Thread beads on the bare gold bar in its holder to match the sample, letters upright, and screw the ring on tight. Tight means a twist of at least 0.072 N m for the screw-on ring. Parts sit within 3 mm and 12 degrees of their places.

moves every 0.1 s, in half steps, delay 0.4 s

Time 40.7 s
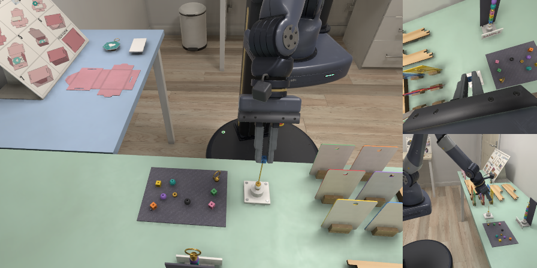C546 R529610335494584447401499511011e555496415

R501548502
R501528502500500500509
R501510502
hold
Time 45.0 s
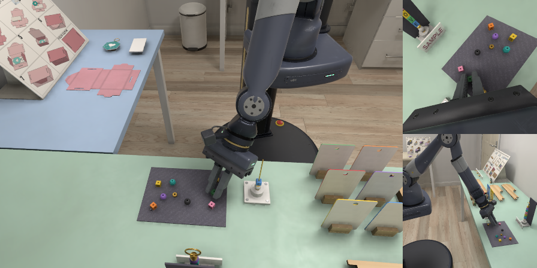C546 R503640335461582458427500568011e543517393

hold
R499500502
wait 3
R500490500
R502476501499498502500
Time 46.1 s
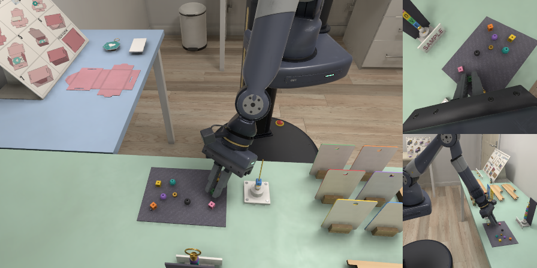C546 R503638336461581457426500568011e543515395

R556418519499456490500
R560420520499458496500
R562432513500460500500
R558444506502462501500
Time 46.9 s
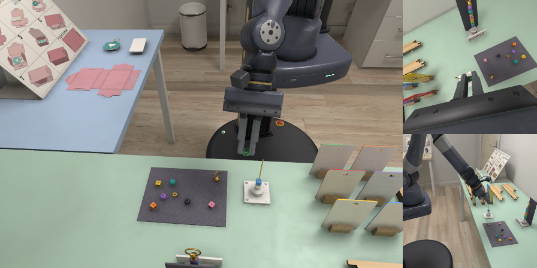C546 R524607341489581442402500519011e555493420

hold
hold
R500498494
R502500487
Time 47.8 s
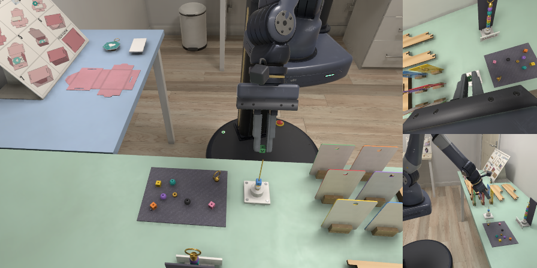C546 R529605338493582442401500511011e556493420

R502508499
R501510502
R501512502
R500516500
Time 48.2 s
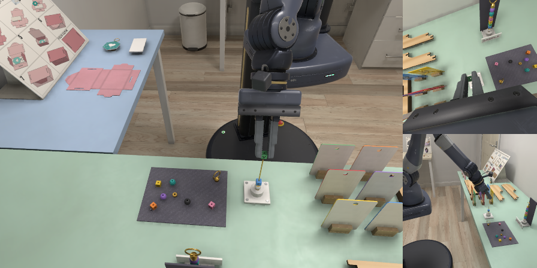C546 R529607335493582443401500511011e556494418

R500524500
R501542502
R499556502
R500558500
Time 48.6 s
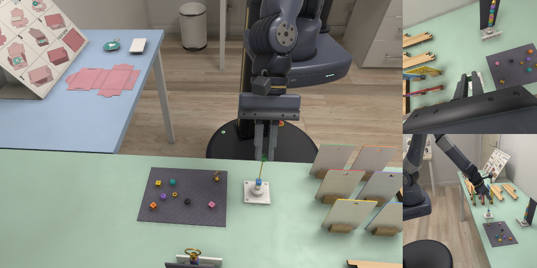C546 R529609335493582442401500511011e555495416

R500554500
R501540502
R499522502498500501509
R501508502
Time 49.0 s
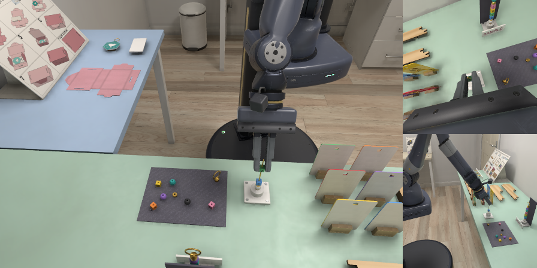C546 R529621335493582443401500511011e552501408

R501502502
hold
hold
hold
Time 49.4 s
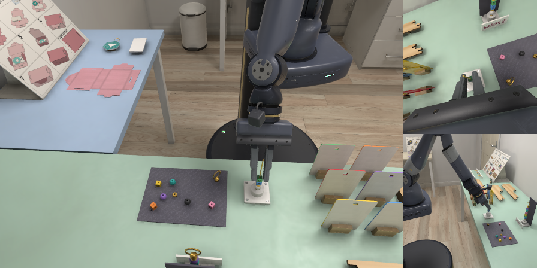C546 R529627335493581442401500511020e550504404

R501490510
R500480521
R493474533
R480476537500504500500
R450490529499506498500
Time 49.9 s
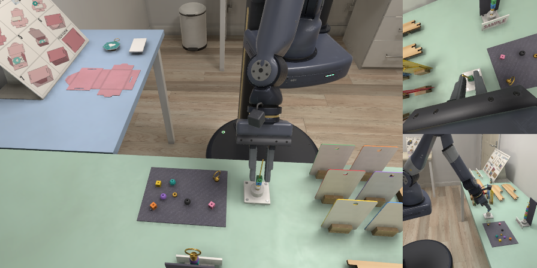C546 R529627336493581442401500511020e550504404

R423506516499508498500
R403514510498508499500
R395516510498508499500
R391514511498506499500
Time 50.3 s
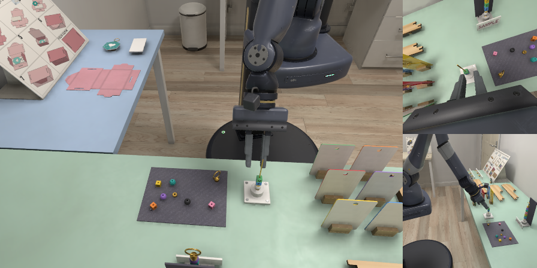C546 R524622343492581442401500514020e548500411

R392510509496504501500
R390508508
R393510506497502503500
R402510506497502503500
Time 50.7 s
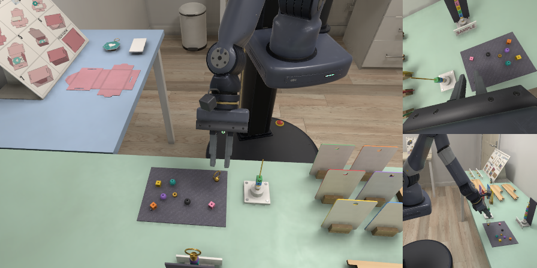C546 R502625345490580441402502519020e535506411

R412512507497500505503
R439512505
R463512503501500502497
R484506501
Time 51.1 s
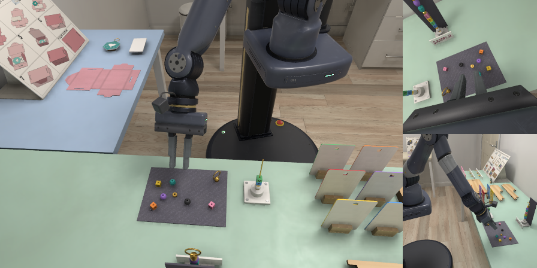C546 R479628346488579440402501520020e523513413

hold
hold
R502498501500500500506
hold
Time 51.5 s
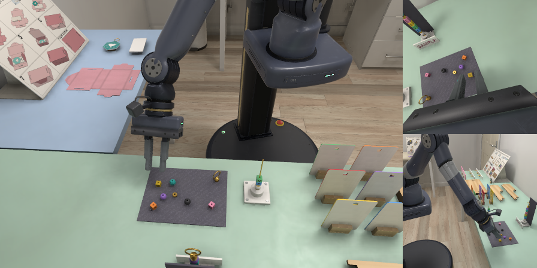C546 R469630347487579440402499520023e518518413

hold
R500498500
hold
hold
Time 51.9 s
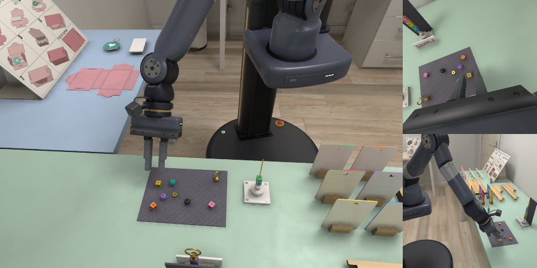C546 R469630347487579440402499520019e518518413

hold
R502508493
R504520486
R505532482
R505536482
R502532487
R501524496
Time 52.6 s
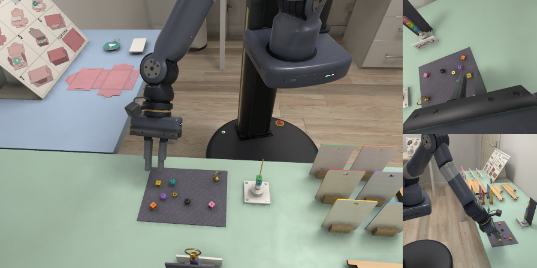C546 R469631346487579440402499520019e517519412

R501512502
hold
hold
R502498499500500500489
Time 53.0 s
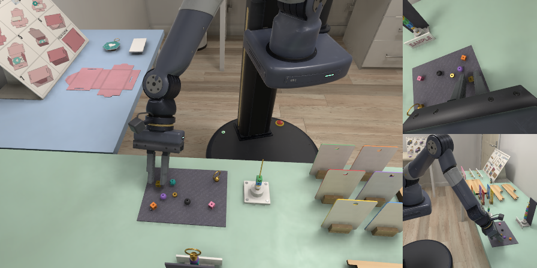C546 R470639343487579440402499520019e515525408

hold
hold
hold
hold
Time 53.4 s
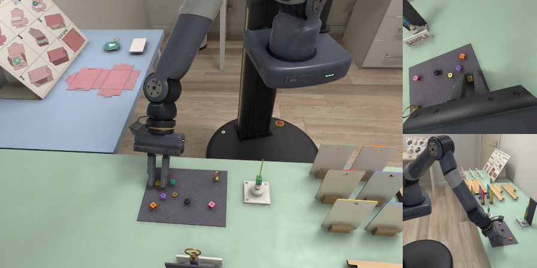C546 R470640343487579440402499520019e515525408

hold
R501486502
R504472501
R523456501501502502500
R548446500
R571442500502502499500
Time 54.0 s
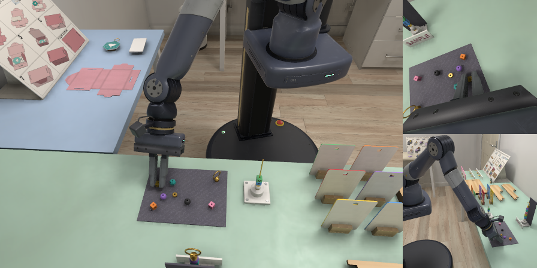C546 R470639343487579440402499520011e515524408

R585444500503500497500
R594446499
R596448501501498498500
R596450501501496498500
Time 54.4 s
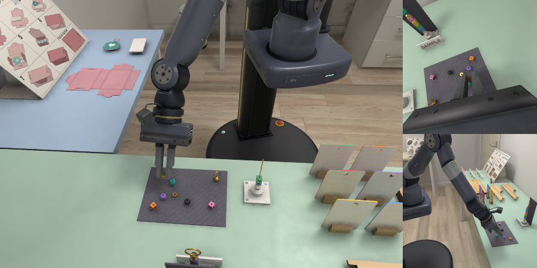C546 R477630343486579440402499521011e521517410

R596452499500494500500
R596452499
R591454498498494501500
R586460495498492501500
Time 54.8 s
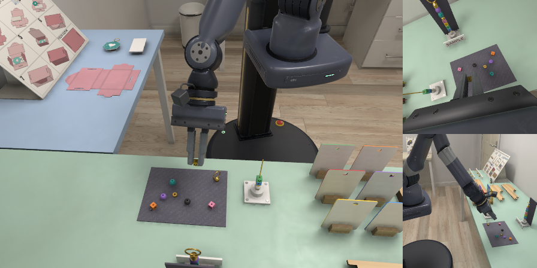C546 R499617342488580441402500520011e538502414

R579470493498490501500
R558482491498492501500
R535492492
R517496493499498498500
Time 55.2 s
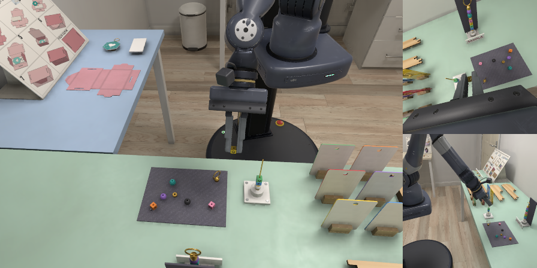C546 R517608342490579440401499516011e549495419

hold
hold
hold
R501500496
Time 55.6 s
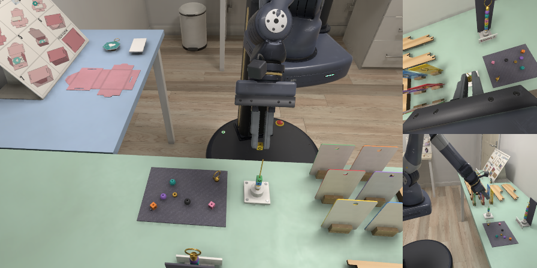C546 R528605340492579439401499512011e556492422

R503500489
R504502484
R503504482
R502504485
R502506491
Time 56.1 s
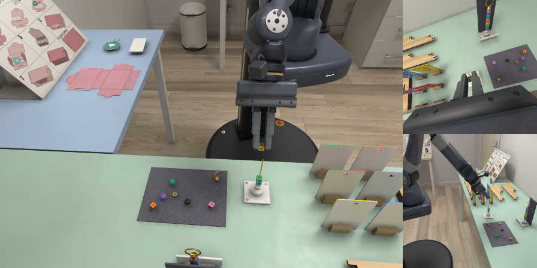C546 R529605339493579439401500511011e556493421

R501506498
R500508500
R500510500
R500512500
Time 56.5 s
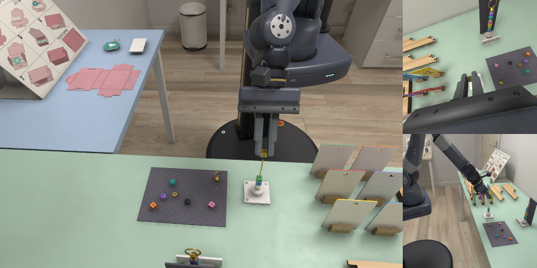C546 R529606336493579439401500511011e556494418

R501514502
R501518502
R500530500
R500542500
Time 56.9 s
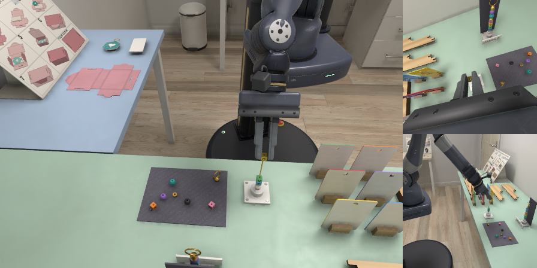C546 R529608335493579439401500511011e555495417

R501548502
R499548502
R499538502
R500522500498500501509
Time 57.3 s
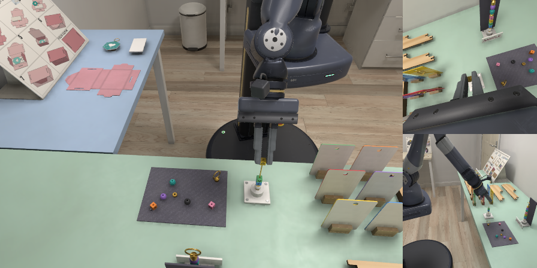C546 R529612335493579439401500511011e554497414

hold
R501502502
hold
hold
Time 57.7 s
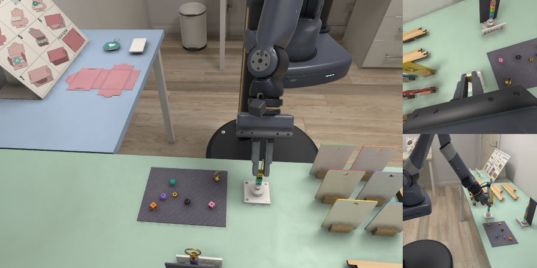C546 R529623335493579439401500511011e550503406

R500498500
hold
hold
hold
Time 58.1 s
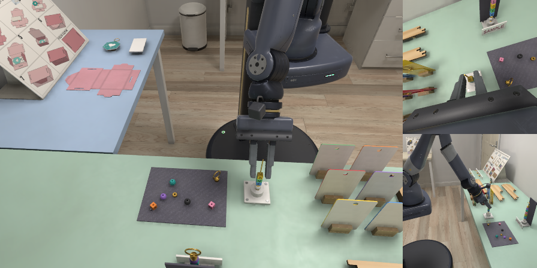C546 R529624335493578438401500511020e550503406

R502488508
R503474516
R502458529
R499446538
R485454536500506500500
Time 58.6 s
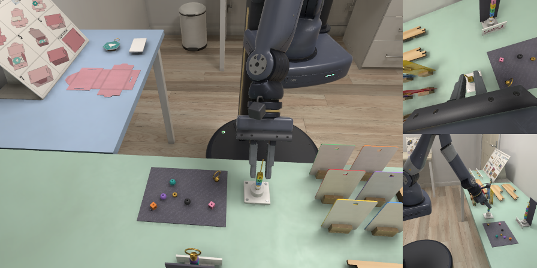C546 R529623336493578438401500511020e550502407

R466476525501514498500
R439498514505520496500
R420510505507526496500
R417516489508526498500
